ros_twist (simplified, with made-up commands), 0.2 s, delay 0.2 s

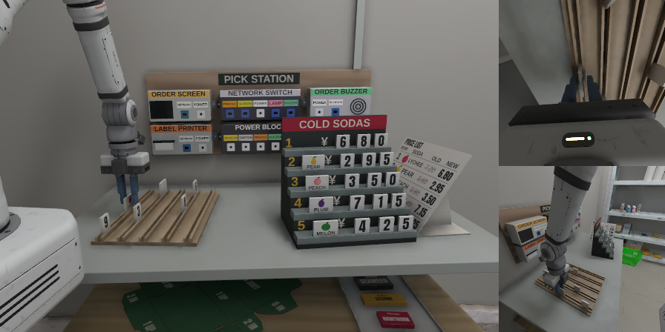R 545 33 48, 0 0 -100, 8 -100 0, 19. Camera -226 -404 337, 96 15 -24, 15 -99 -1

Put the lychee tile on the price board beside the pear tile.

twist: {linear: {x: 0.000, y: 0.000, z: 0.000}, angular: {x: 0.00, y: 0.00, z: 0.00}}
gripper: {position: 0.000}
